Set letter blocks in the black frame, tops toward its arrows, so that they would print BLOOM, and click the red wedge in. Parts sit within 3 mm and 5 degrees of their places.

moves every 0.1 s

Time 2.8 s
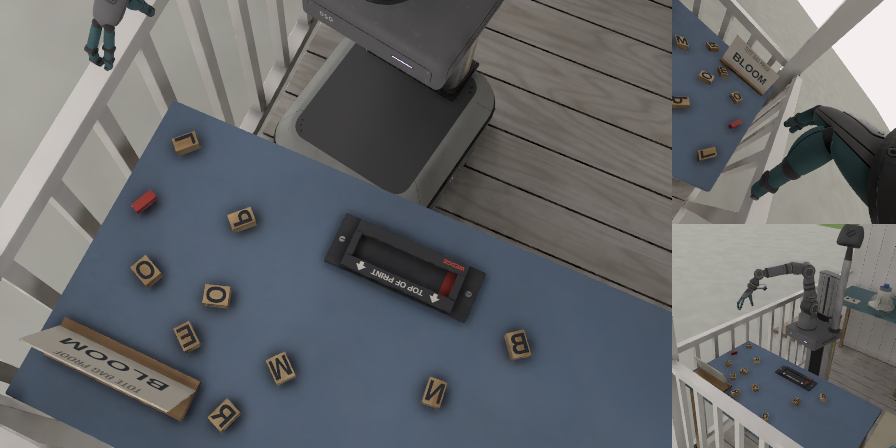C572 R430753405500600500443500418081t513490603i518589604m503590605e514698459

R500501500
Rm500499500
Ri498500500m500484499
Ri496500500m500463488
Ri496500500m501452468
Ri497500500m502463463
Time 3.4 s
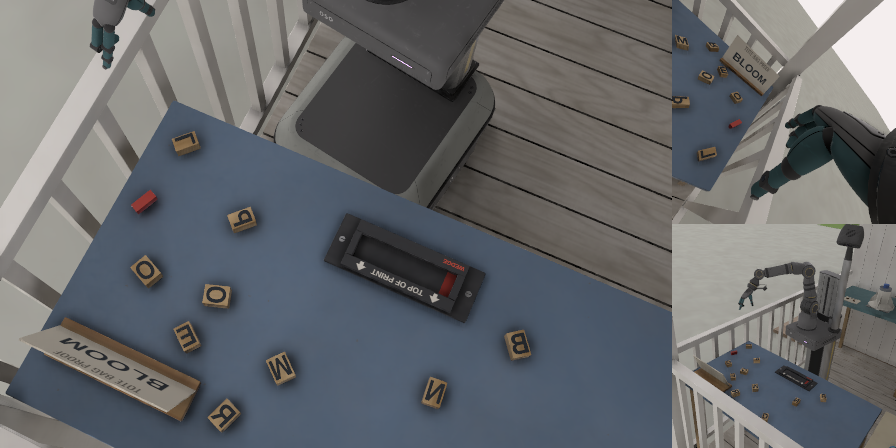C572 R430753405500600500443500418065t513490603i514589604m504546586e514698459

Rm501483472
hold
Rm500498494
Rm500500496
R499498500
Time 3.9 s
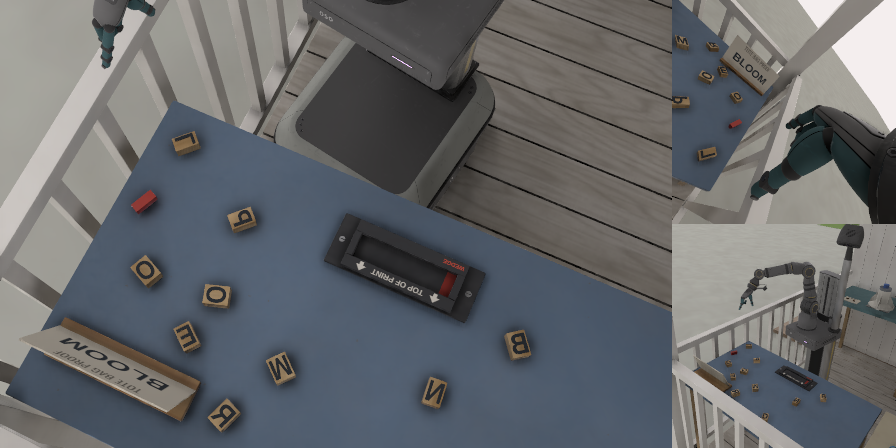C572 R430753405500600500443500418061t513489603i513589604m505536564e514698459

R499491500e500491500
R500482500e500482500
R500474500e500474500
R500472500e500472500
R500474500e500472500
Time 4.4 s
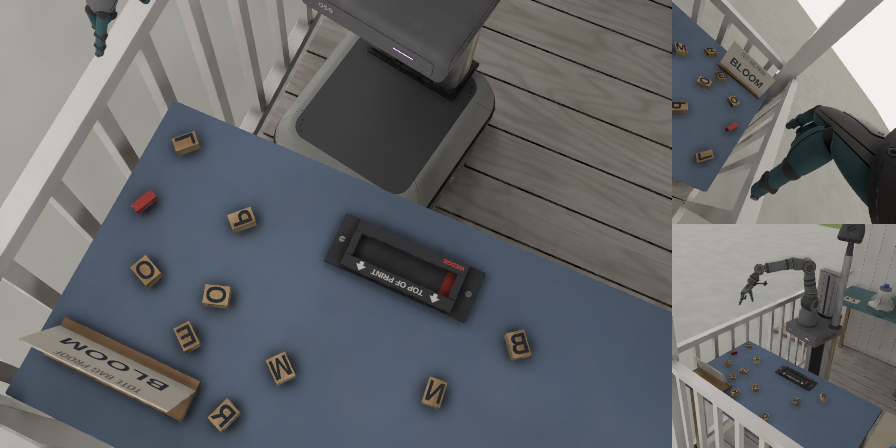C572 R430744405500600500443500418061t513489603i513589604m505537563e514691459

R500482500e500476499
R500491500e500486499
Re500495500
hold
hold
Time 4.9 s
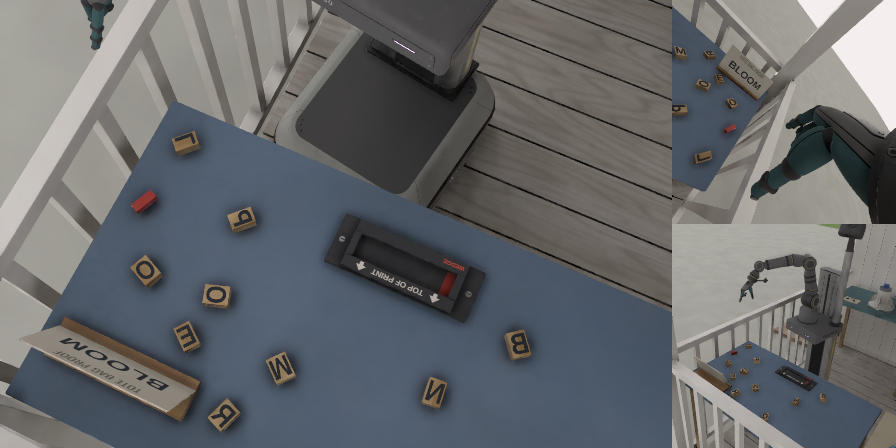C572 R430741405500600500443500418061t513489603i513589604m505537563e514685459

hold
hold
B502502501
B508509506
B518519513
B529530520
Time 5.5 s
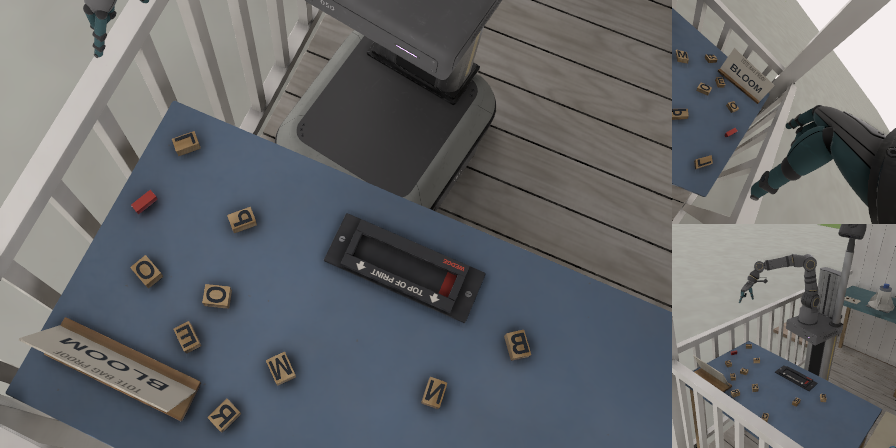C572 R432741400500600500444500417061t513489603i513589604m505537563e516685455

B538538526
B542544530
B544547532
B544548531
B542544529
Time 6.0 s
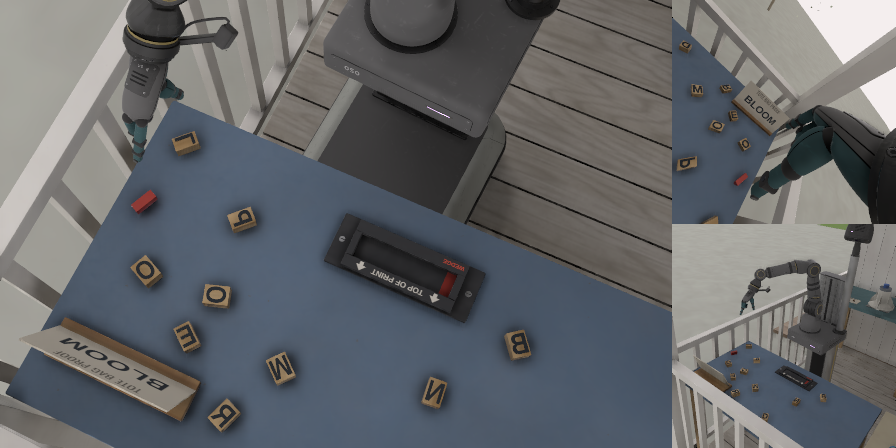C572 R448741361500600500452500412061t513489603i513589604m505537563e524685425

B536537525
B527528519
R500500502 B517518512
hold
hold
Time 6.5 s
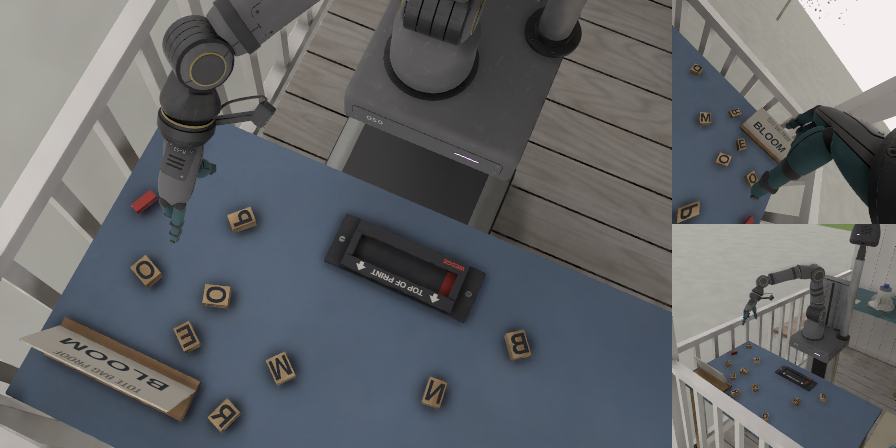C572 R458741339500600500458500409061t513489603i513589604m505537563e531685407

hold
hold
hold
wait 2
R500502496499501499500
R503506485496505498500
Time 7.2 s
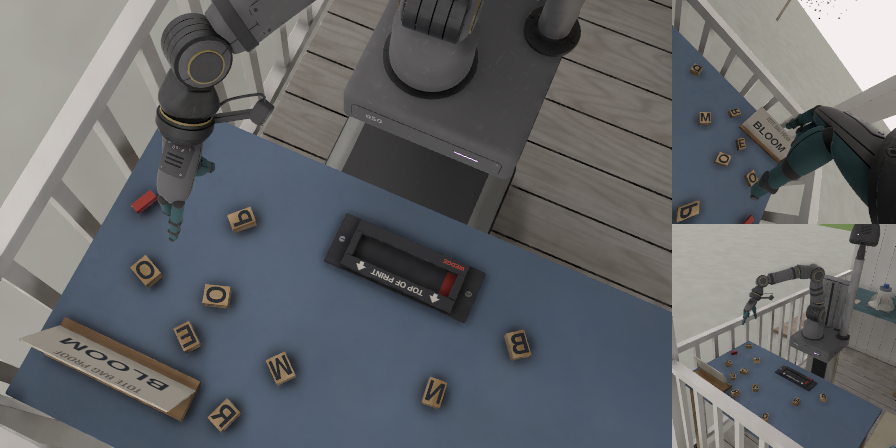C572 R458741340500600500458500409061t513489603i513589604m505537563e531685407

R507513465490512495500
R514522444483521490500
R520530428477530485500
R525537421472538481500
R529542424470544478500
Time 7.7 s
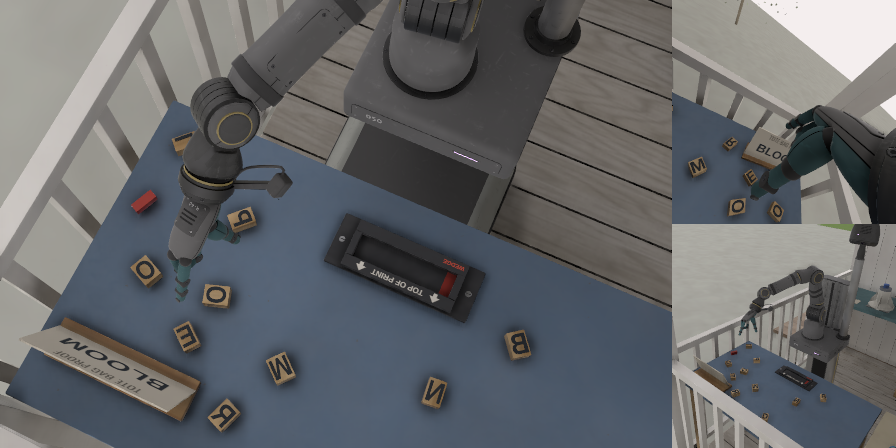C572 R463749317511596475431489428061t513489603i513589604m505537563e530687400

R530546435469548478500
R528547452470549479500
R525544469473546483500
R520538485477540487500
R515529496483531491500
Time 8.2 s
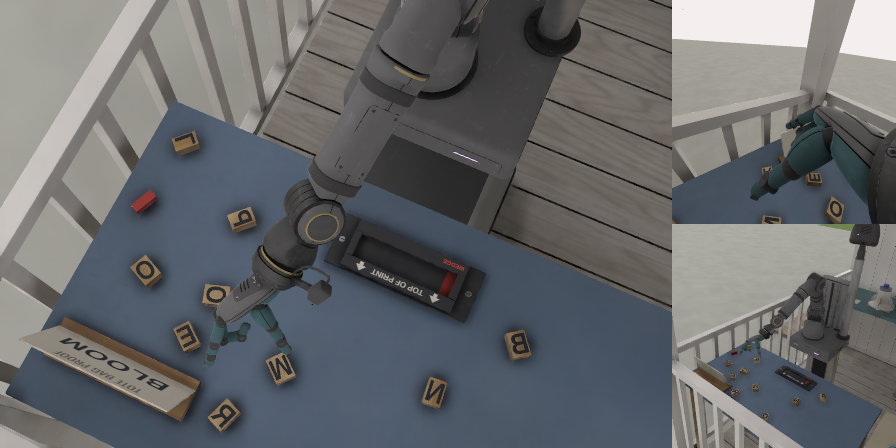C572 R473765296506576436401495484061t513489603i513589604m505537563e536692385

R509519501489520495500
R505510502494510498500
hold
hold
hold
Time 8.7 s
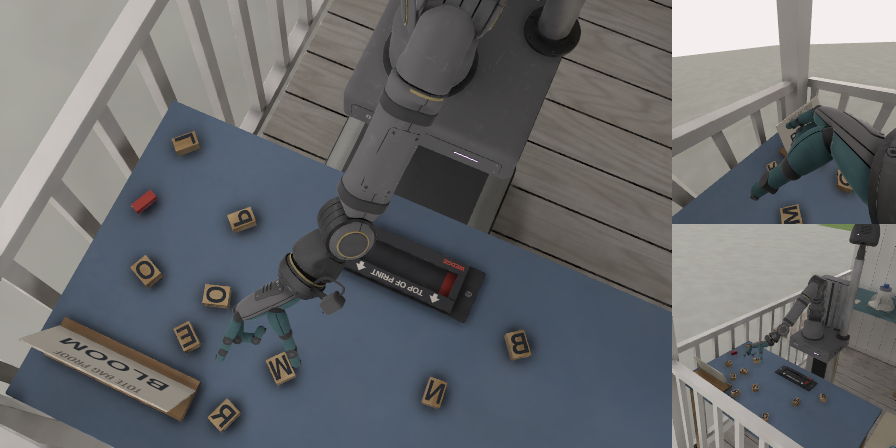C572 R476771296494567426400500508061t513489603i513589604m505537563e538693382

hold
hold
R499501500
R499502500
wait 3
R505500498500497500500t500502501i500498501
R511498497499494500500t500508501i500492501
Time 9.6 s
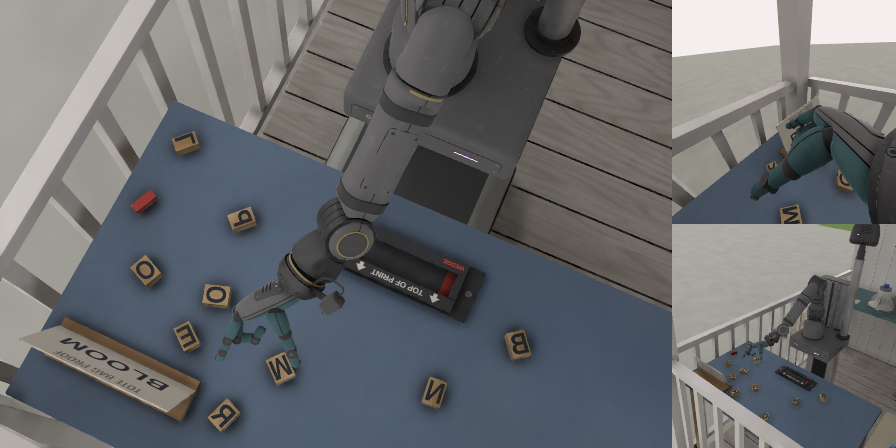C572 R476771296494567426400500508061t513489603i513589604m505537563e538693382

R520498494499488500500t500512501i500489501
R528500493498484500500t500512501i500488501
R539503491498478499500i500492499
R549507492497473499500t500506499i500499499
R559510493497468499500t500501499
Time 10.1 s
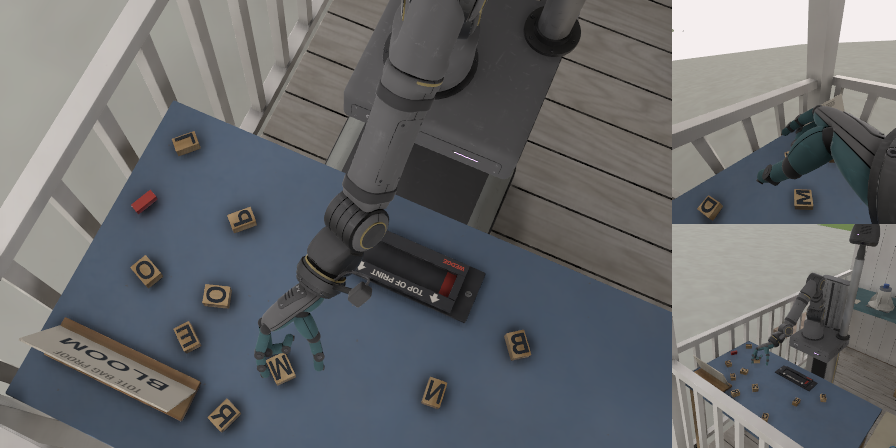C572 R487771293509565425401500488039t513504606i513574606m505537563e534691387

R566513495497464498500t500509500i500485499m501500498
R573517498497461498500t500499500i500498500m501500500
R577522502498458498500t500509500i500489500m500500499
R580527506499456498500t500497499i500506500m500500501
R580531509500455499500t500498499
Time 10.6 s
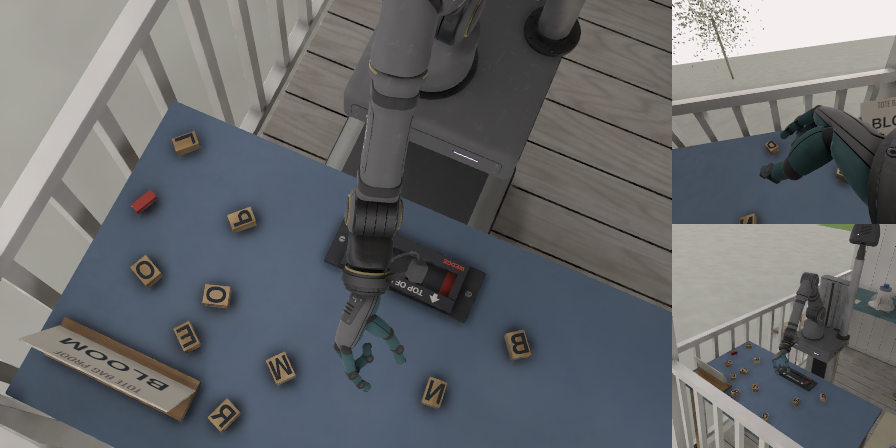C572 R517777292547562438420500440030t513509605i513567605m505537562e525692388

R576535512500454499500e476520478
R571539514501453500500e477526472
R563543516501453502500
R556546517501454503500
R545545517500458504500
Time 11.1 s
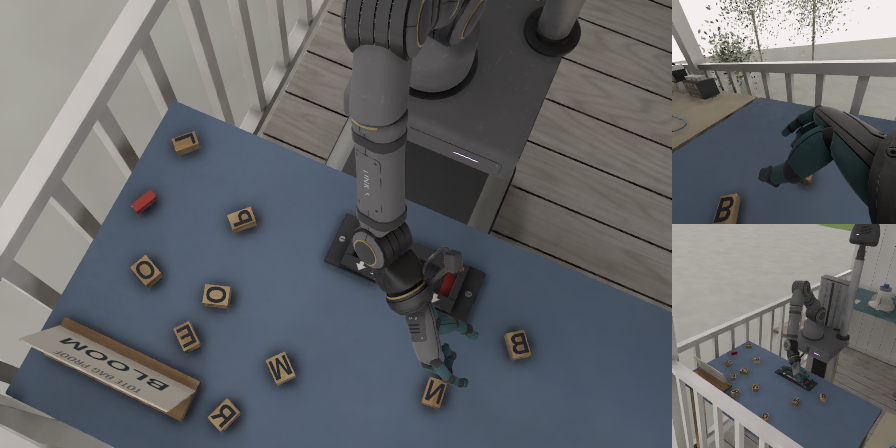C572 R550793299575564484480500402036t513506604i513572605m505537563e516702377

R534543516500464503500
R522535513500473503500
R513528509500482502500
R507518506500489501500
R503511503500494501500
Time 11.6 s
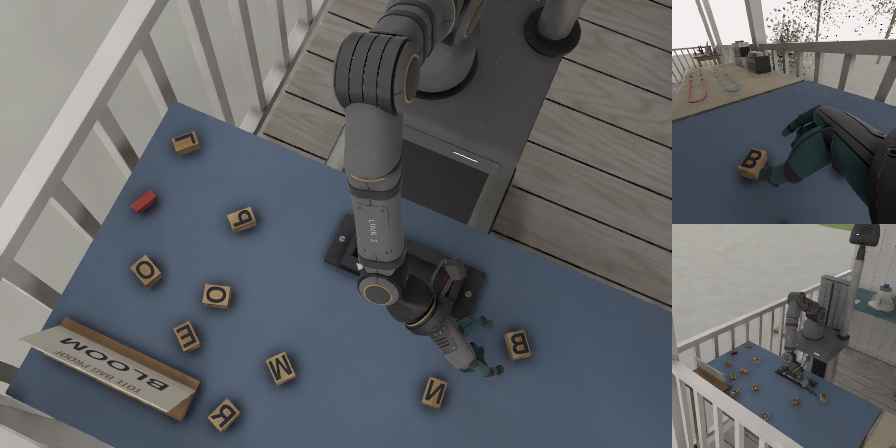C572 R560807305574566513518500402036t513506604i513572605m505537563e515714368

hold
R500503500
hold
R500501500
hold
hold
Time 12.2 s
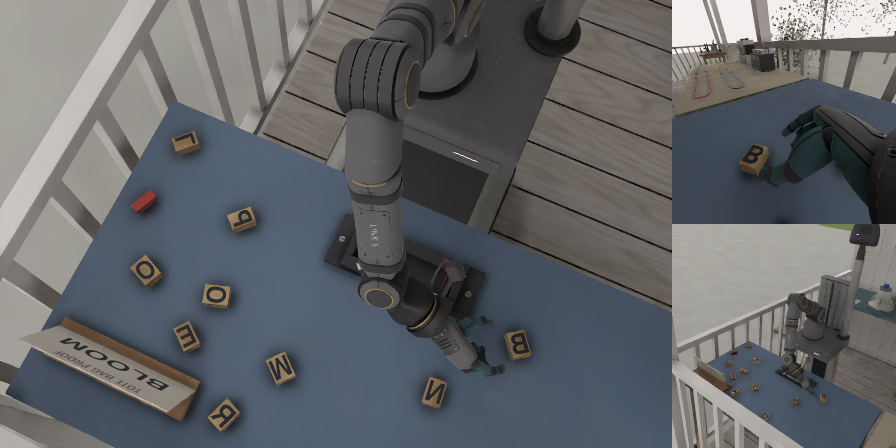C572 R560808305573567515520500402036t513506604i513572605m505537563e515715367

hold
R508507502
R516512504
R523517505
R523517505t500504500i500497500
R520514504t500506500i500495500
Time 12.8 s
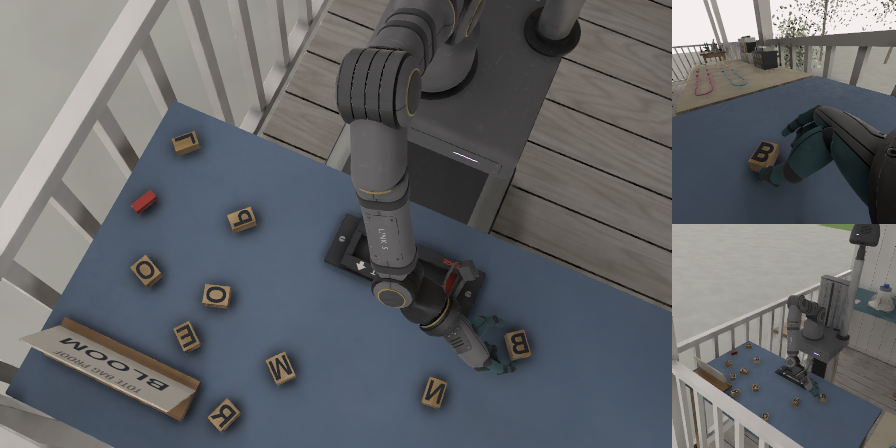C572 R566812306573567515520500402036t513506604i513572605m505537563e515717365

R516512504i500495500
R510508502t500505500i500495500
R506505501t500504500i500495500
R503503500t500504500i500495500
Rt500504500i500495500
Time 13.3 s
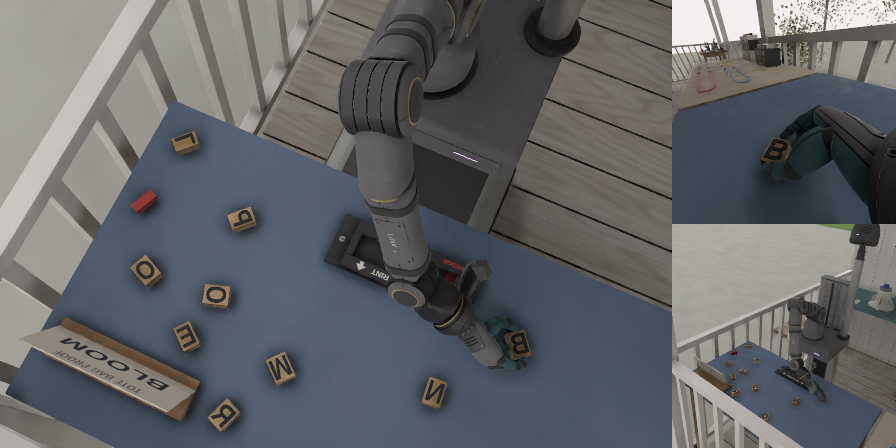C572 R571815307573567515520500402025t513513604i513564605m505537563e516720363

Rt499500500i500499500
Rt500504500i500496500m500500499
Rt500508499i500492499m500500497
Rt501511498i501490498
Rm500500497
Rt500512498i501488498m500500497
R500500501
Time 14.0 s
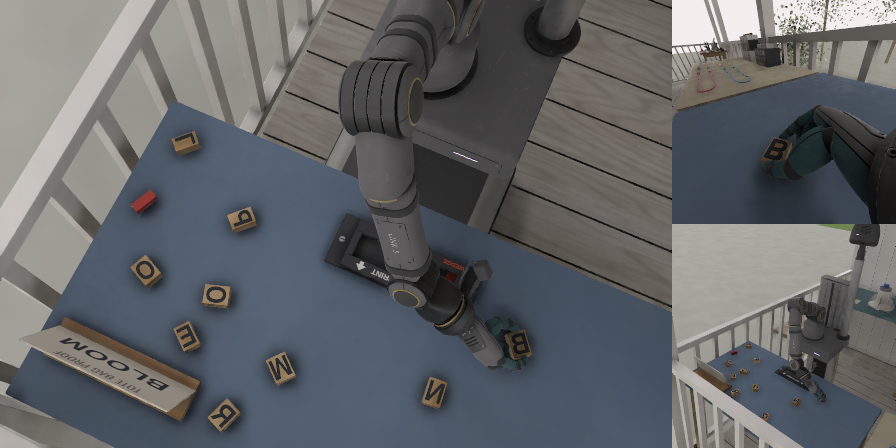C572 R571816307573567515520500402023t513515604i513562605m505537558e516720363

R500497501m500500497
R500491501t501512498
R500483500
R498480497500503500500m500500498
R495481492500509499500
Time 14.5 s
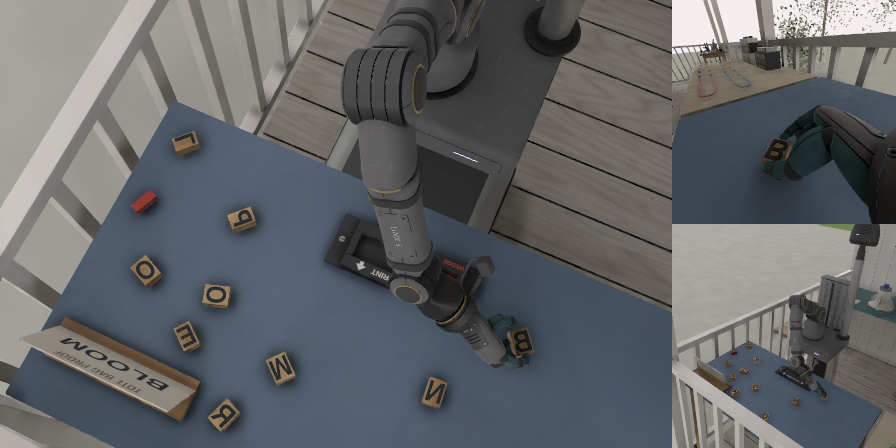C572 R571811307573567515520500402023t512515604i512562605m505537556e517716365

R490484487500517498500
R485486483499525497500m500500498
R478486480499531496500
R470487479498536496500
R463488479498539496500
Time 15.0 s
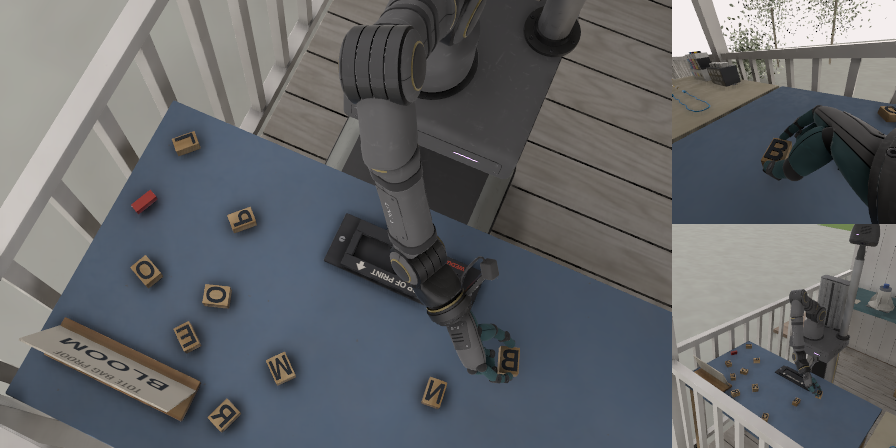C572 R563804298576563484480499402023t513515604i512562605m505537553e516710369

R456489481498542496500
R449490485497543497500
R444491490497544498500
R440492496496544499500
R438493502497545499500
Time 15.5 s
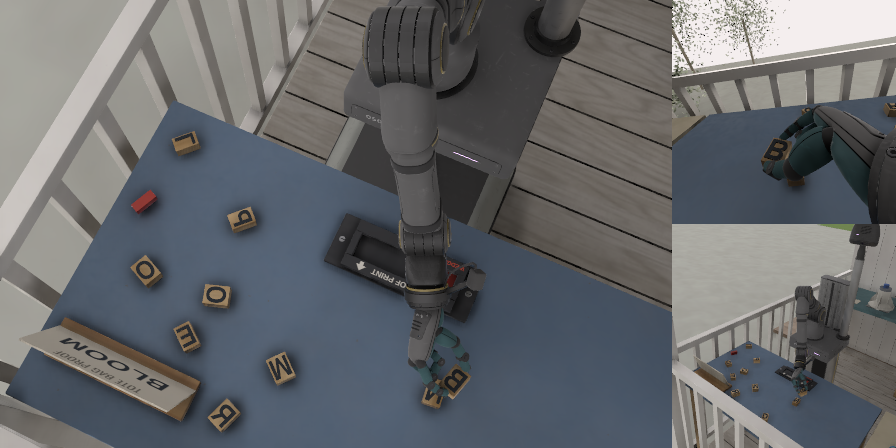C572 R541799292554559440427497431023t513515604i512562605m505537553e523705371

R437495508497544499500
R436495514497545500500
R436496519497544501500
R439497524498545501500
R442498529499544501500
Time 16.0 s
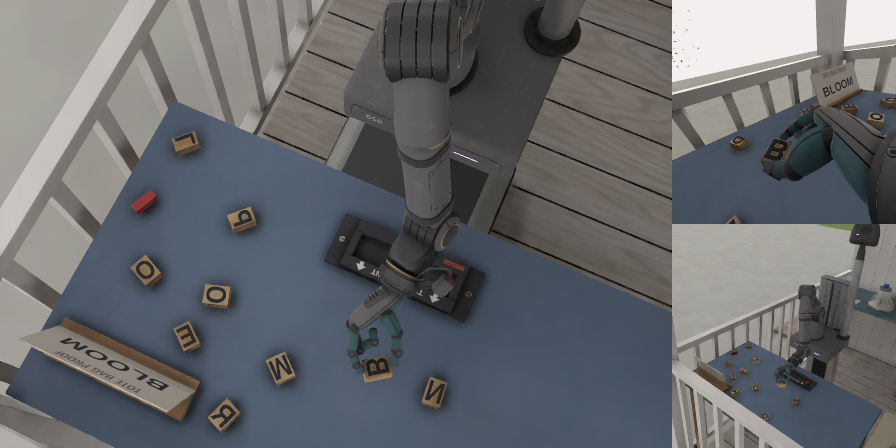C572 R514797298508556418401496487023t513515604i512562605m505537553e527703372

R446499534499545501500
R451499538500545502500
R457500541501545502500
R464501543501544501500
R472502544502544500500
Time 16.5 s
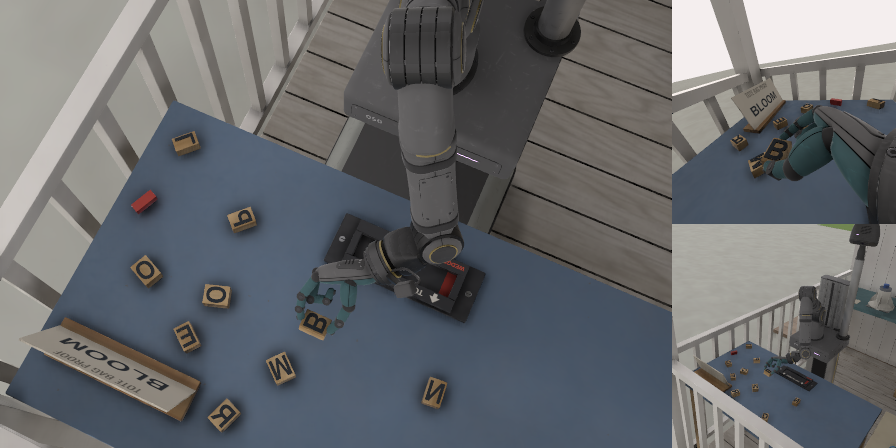C572 R493796315457556429413494548023t513515604i512562605m505537553e528704371

R480503545502544500500
R489504544503545500500
R498505542503545499500
R507506540503545498500
R517507536502544497500
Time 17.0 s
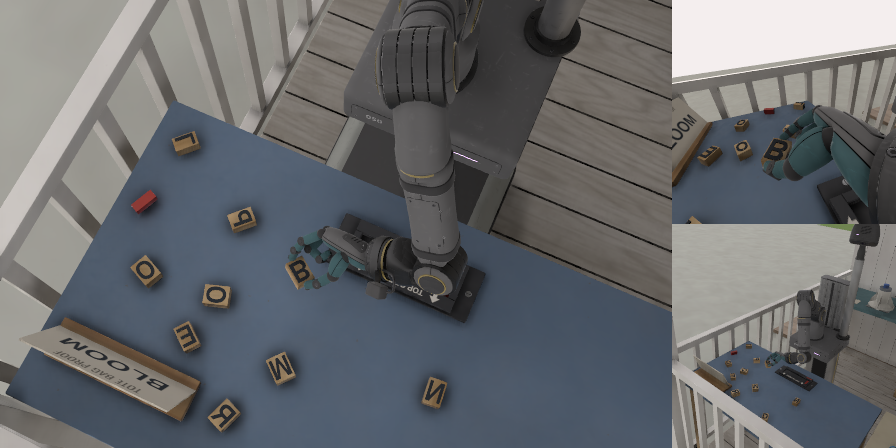C572 R490798335425560470458492590023t513515604i512562605m505537553e526709367

R525508532502544497500
R533510526502544497500
R541511520502544496500
R545513513501541496500
R544513507500537496500
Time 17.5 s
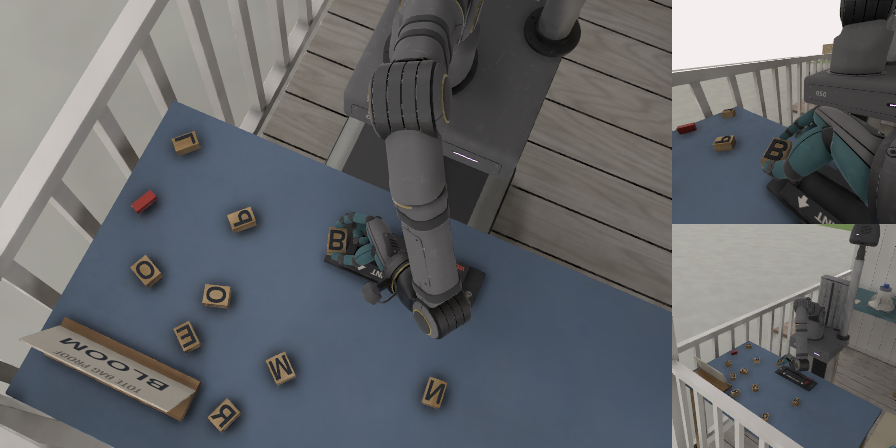C572 R503801345424564515511491599023t513515604i512562605m505537553e524717361

R537513502500529497500
R528511499500522498500
R518509499500514499500
R510506499500508499500
R505504500499504500500
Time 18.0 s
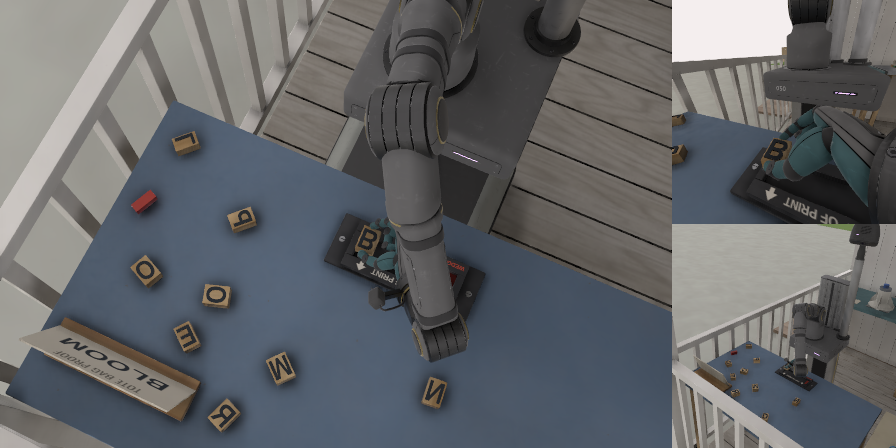C572 R516806346435566537541490591023t513515604i512562605m505537553e524724358

R502502500
R500501500500501500500
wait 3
R500501500
hold
hold
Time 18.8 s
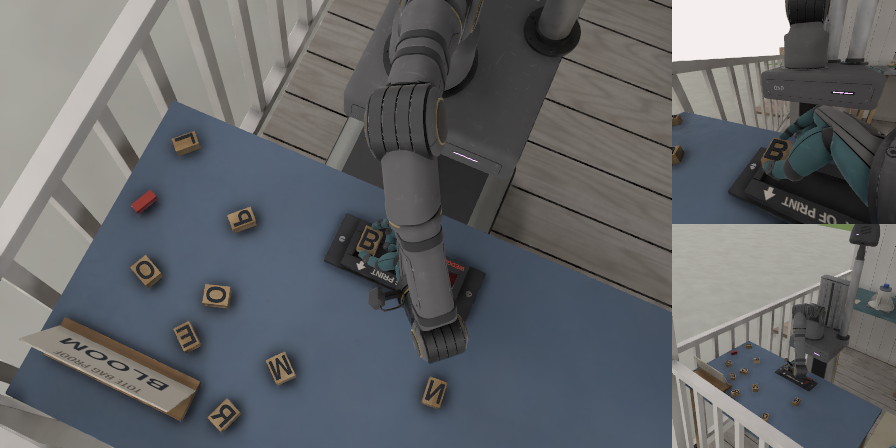C572 R516806346435566538542490590023t513515604i512562605m505537553e524725358

R499510499503501499500
R497518498505501497500
R497520498506501497500
R498516498
R499509498
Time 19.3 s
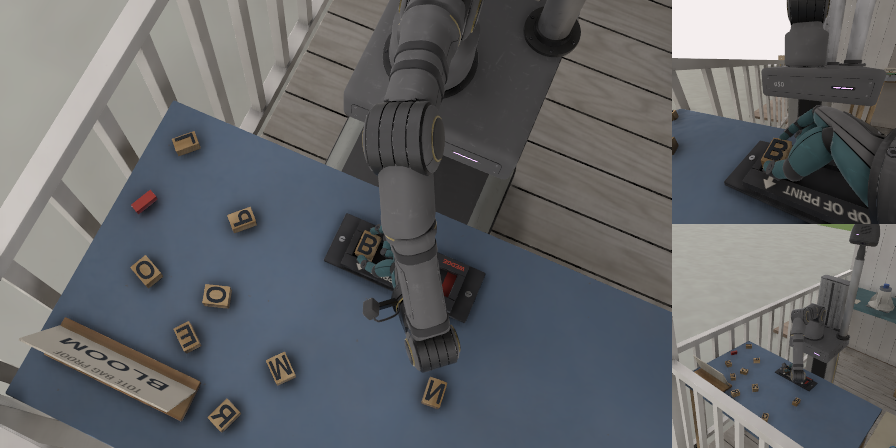C572 R515811346437566542543484589023t513515604i512562605m505537553e523731355

R498505497499500500500
R499503499494500503500
R500504501489500505500
R501505504487500506500
R501505505489500504500
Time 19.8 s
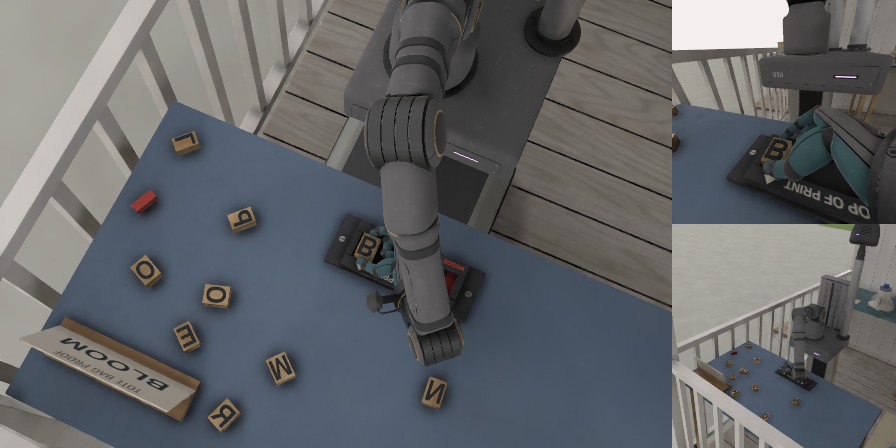C572 R515813346434566535543495590022t513515604i512563605m505537553e524729356

R500504504493500502500
R498503503497500501500
hold
hold
hold
Rt500511499m500501500
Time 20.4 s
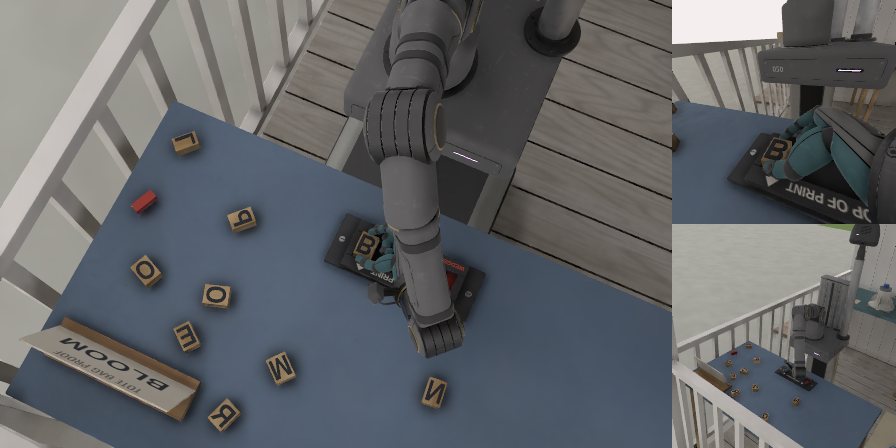C572 R515814346433567532543500590022t513515604i512563605m505537553e523727357

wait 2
Rt500506499i501494499
Rt500500499i500501500m500499500
Rt500499500
Rt500499500i500502500
Rt500498500i500502500
Rt500498500
hold
Rt501500500i500501500m500500504
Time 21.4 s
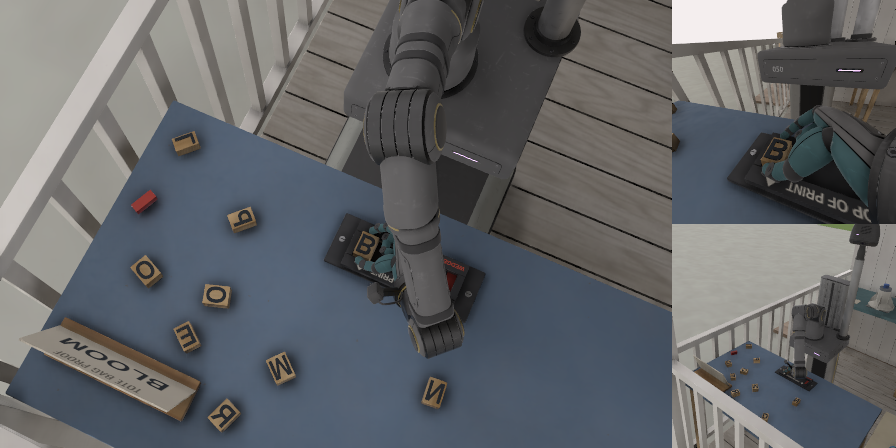C572 R515814346433567532543500590027t512512604i512566606m505537553e523727357

R500499500t500496500i500506500m500500505
R500497500t500494500i500507500m500500506
R500492500m500500505
R500487500m500500504
R495484503500502500500m500500503
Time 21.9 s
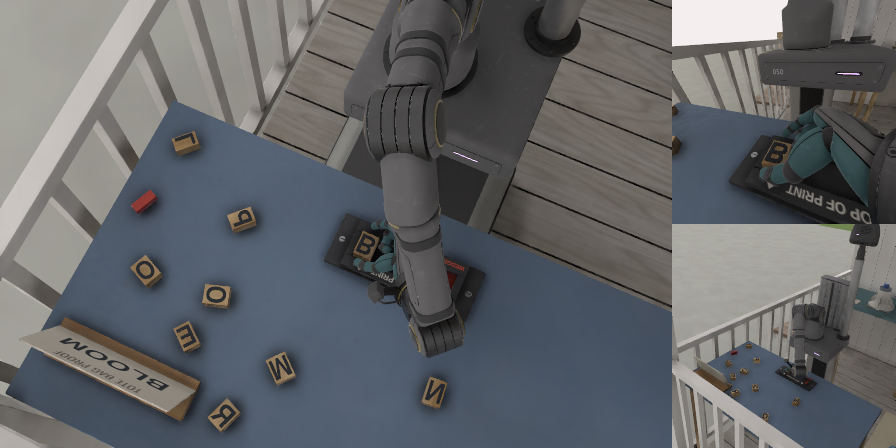C572 R515812346433567532543500590036t512507604i512572606m505537560e523725358

R486482507500504500500
R472482513500508500500
R458481519500512499500
R446482525499517499500
R437484530499519499500
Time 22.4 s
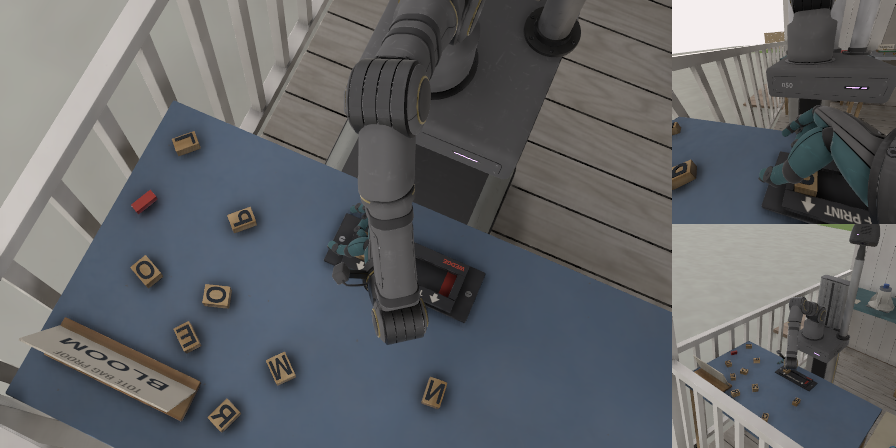C572 R503803352438567540554500584037t512506604i512573606m505537562e517718364

R432488532499521499500
R429492534499521499500
R428496534499522499500
R428500534499521499500
R428505534499521499500
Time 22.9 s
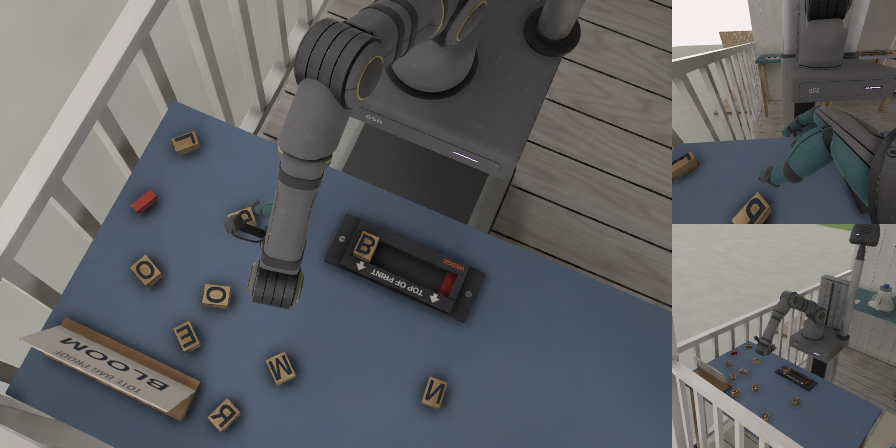C572 R475800367454569556577500564037t512506604i512573606m505537562e502717374

R428510534499521500500
R433514533499519500500
R442516529499517500500
R455516522499513500500
R469515515499509500500
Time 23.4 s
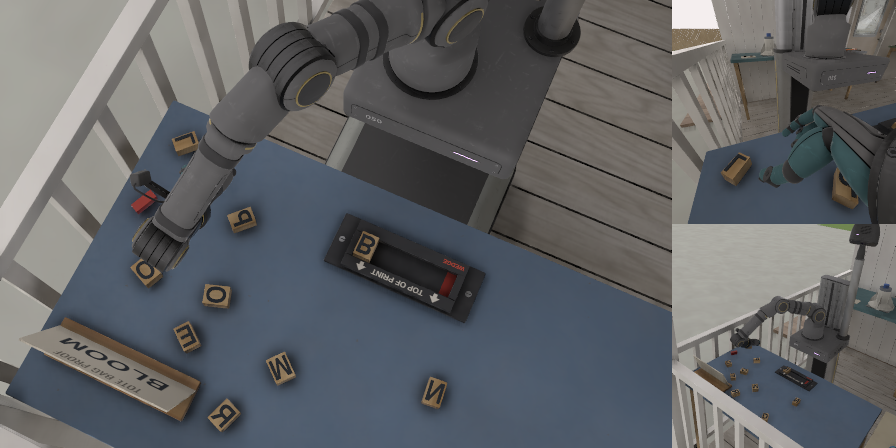C572 R449804380472571565592500540037t512506604i512573606m505537562e489731380

R480512509500505500500
R489508505
R495505502500501501500
R498503500
hold
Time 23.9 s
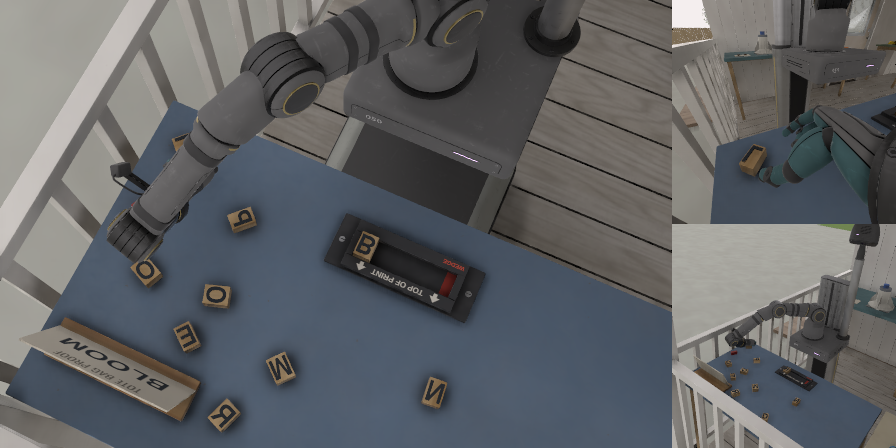C572 R444808383475571566593500536037t512506604i512573606m505537562e486738381

R500501500500500500500
hold
hold
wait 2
R497507508
R494514516
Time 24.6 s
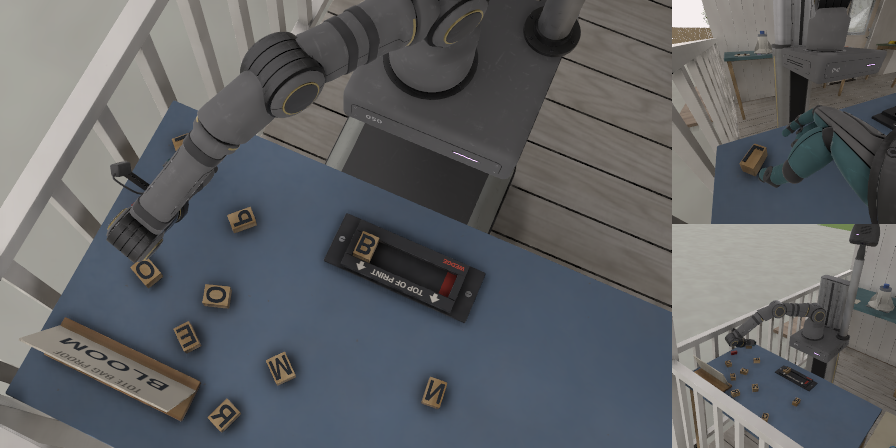C572 R444808384475571566593500536037t512506604i512573605m505537562e486738381

R492519523
R491519523t500503500i500498500
R493515519t500505500i500496500
R494512515
R496508510t500505500i500496500
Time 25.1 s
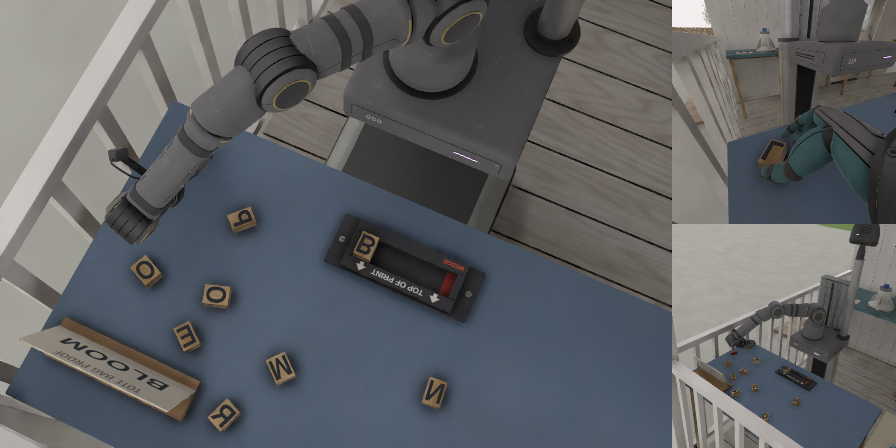C572 R441814391475571566593500536032t512509604i512570606m505537562e483740384

R498506506t500504500i500496500
Rt500504500i500495500
R500502501t500504500i500495500
Rt500504500i500494500
Rt500501500i500499500
Rt501503499i501496499
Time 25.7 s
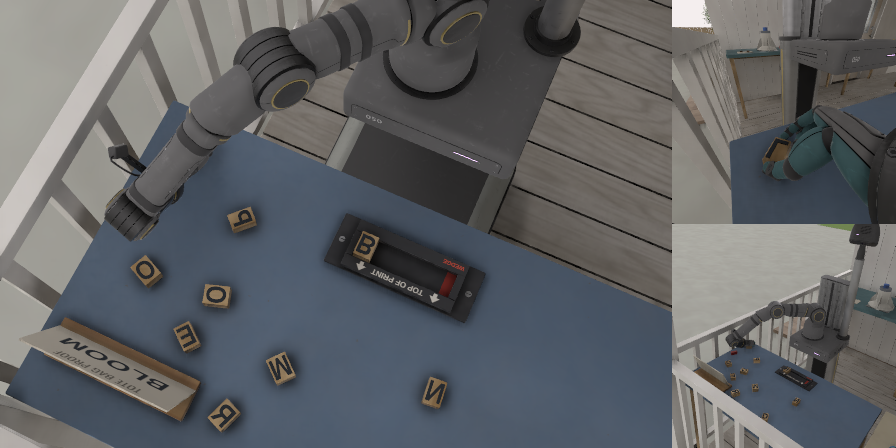C572 R440816393475571566593500536024t512514605i512564606m505537562e483741385

Rt501508499i501492499m500500498
Rt501511499i502489498m500500497
Ri501489498
R500500500t500512498i501488498m500500497
R500498500m500500497
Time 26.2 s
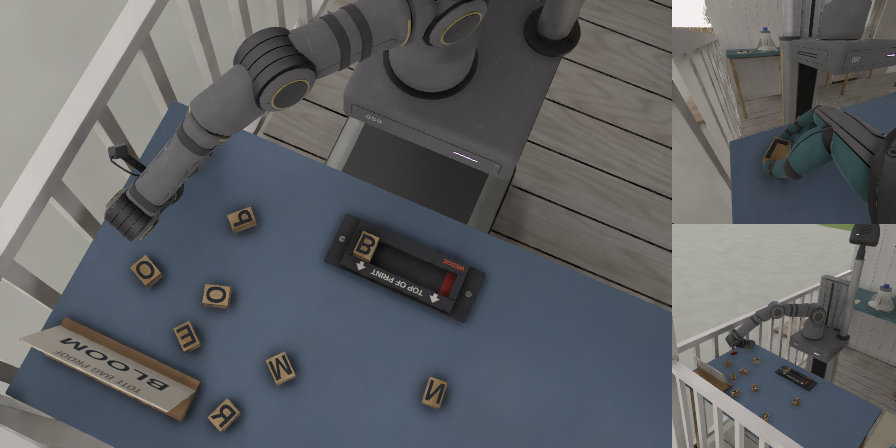C572 R440816393475571566593500536022t513515605i513562605m505537558e483741385

R500492500
R500484500t501511498m500500497
R503477497500497500500
R509475492500492499500
R520475483501484498500m500500498
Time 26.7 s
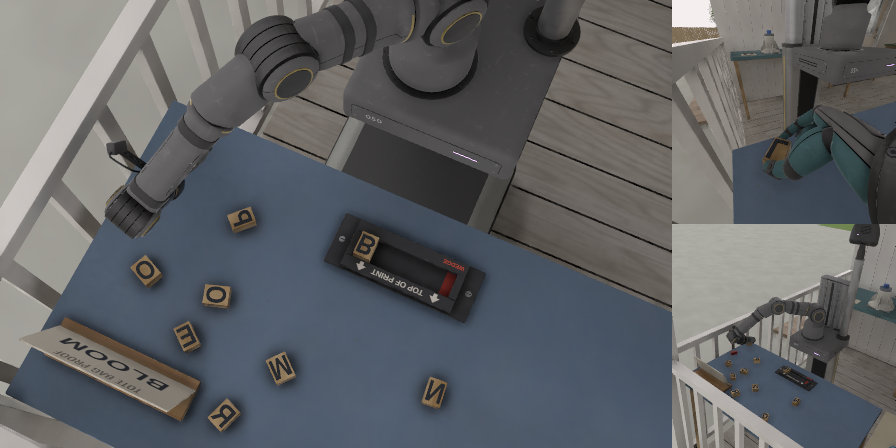C572 R442808392472571565592500540022t513515604i513563605m505537555e484734385

R530475475502476497500
R538476468503469496500
R543479464503464496500m500501499
R543485464503463496500
R541492466503466497500
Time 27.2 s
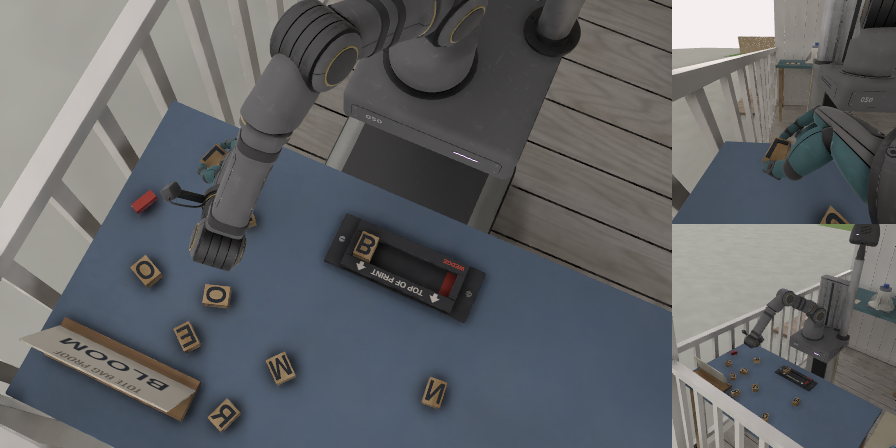C572 R457799378448571548564494577023t513515604i513562605m505538553e497717379

R533499473503472497500
R525504479503479498500
R515506487502487499500
R508504493
hold
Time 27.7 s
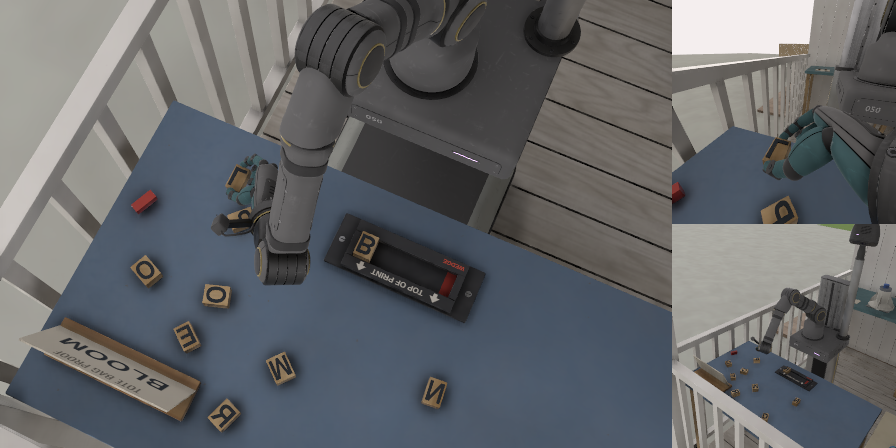C572 R465800370439570537543490590023t513515604i513562605m505538553e504713375

hold
R500501500500500499500
hold
hold
hold
B500507500
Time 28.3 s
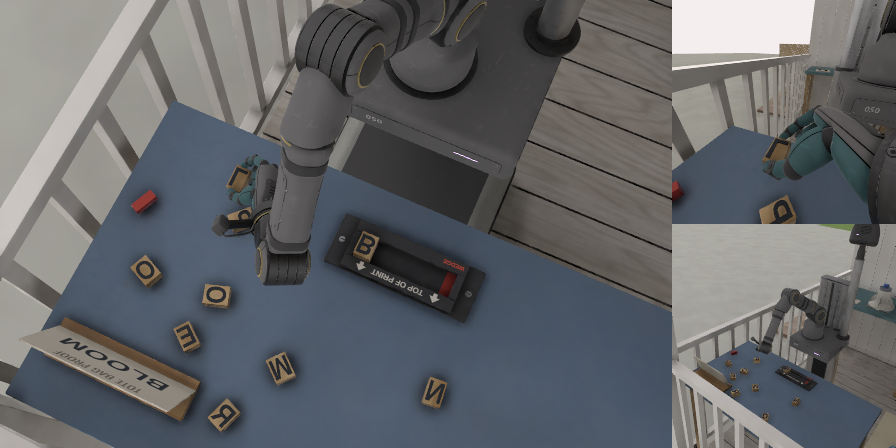C572 R465800370440571537543490590023t513515604i513562605m505538553e504713375

B500518500
B500533500
B500546500
B500556500
B500564500
